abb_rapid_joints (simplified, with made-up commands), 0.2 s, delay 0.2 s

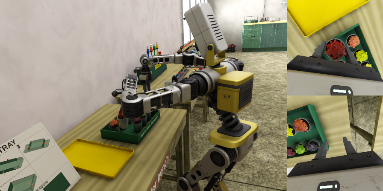R joints 99 -8 -94 47 -80 93 -149, 520 62 962, 0 0 -100, 40 -91 0, 50. L joints 89 84 -83 127 74 -102 111, 349 404 939, 11 33 -94, 95 -32 0, 58. Torso joints 356. Base. Camera -554 1007 1454, 72 -61 -35, -67 -74 -9
T_ROB_R: MoveAbsJ [99.2,-7.8,-93.8,47.1,-80.0,92.6,-149.0], v10, fine, tool0;
T_ROB_R: g_MoveTo 49.7;
T_ROB_L: MoveAbsJ [88.8,83.8,-83.3,126.6,74.2,-102.4,111.5], v10, fine, tool0;
T_ROB_L: g_MoveTo 58.3;
Set_torso [355.7];
Set_base [0.0,0.0,0.0];

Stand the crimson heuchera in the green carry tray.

T_ROB_R: MoveAbsJ [99.1,-7.7,-93.8,47.3,-80.1,92.5,-148.9], v10, fine, tool0;
T_ROB_L: MoveAbsJ [86.1,79.5,-93.0,131.1,68.3,-96.8,123.5], v200, fine, tool0;
T_ROB_L: g_MoveTo 56.7;
